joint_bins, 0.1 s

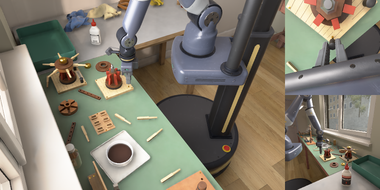R joints -21 45 112 0 22 -158, 375 120 61, 0 0 -100, -2 -100 0, 16. Torso joints 464. Base. Camera 302 968 833, 1 -70 -72, -100 -2 1

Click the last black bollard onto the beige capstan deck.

128 129 128 128 127 128 0 128 128 128 128
